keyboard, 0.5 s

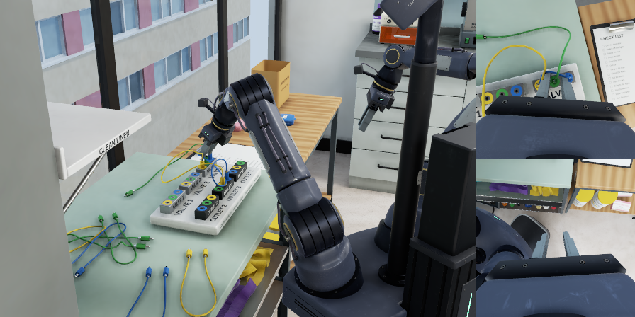R 369 576 1565, -37 93 6, 17 0 99, 30. L -107 691 1636, -41 86 32, 61 0 79, 21. Base. Camera 788, 0 40 92, 100 1 0

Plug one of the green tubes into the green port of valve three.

L> d32 r58 s26
